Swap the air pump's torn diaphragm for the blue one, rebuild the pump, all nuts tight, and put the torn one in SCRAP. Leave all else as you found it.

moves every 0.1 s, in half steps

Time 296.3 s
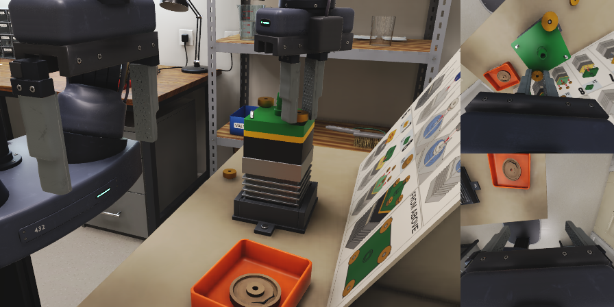C522 R475535330500600500463500407110e399457342 L522538371500600500587500549021e458469415

L496498501500546500500
L496498501500588500500
L498498501500610500500
L498498501500614500500
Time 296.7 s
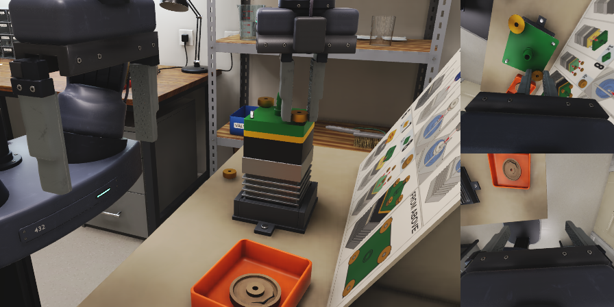C522 R475534330500600500463500407110e399457342 L522538371500600501599500485021e461467419

L498498501500614500500
L498498501500610500500
L498498501500610500500
L498498501500610500500
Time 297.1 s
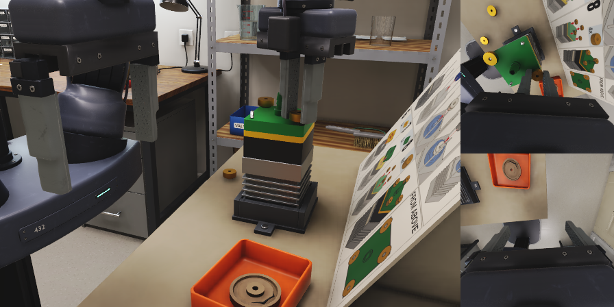C522 R475534330500600500463500407110e399457342 L522538371500600501555500416021e465466424

L498498501498612501500
L498498501498612501500
L498498501500610500500
L498498501500610500500
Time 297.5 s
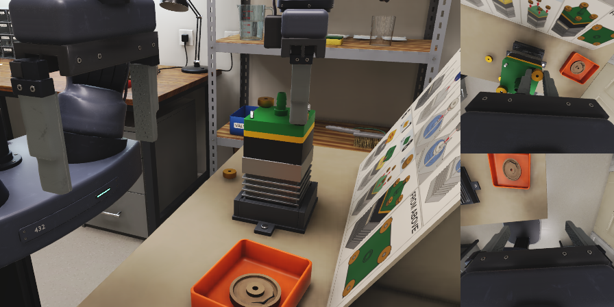C522 R475534330500600500463500407110e399457342 L522538372500600500474500403021e470466429

L498498501500610500500
L498498501500612500500
L498498501500610500500
L498498501500610500500
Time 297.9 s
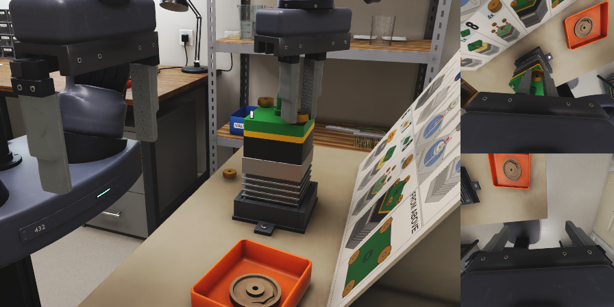C522 R475534330500600500463500407110e399457342 L522538372500600500411500455021e474467433

L497498499500612500500
L497498499500612500500
L497498499500612500500e515508507
L497498499500612500500
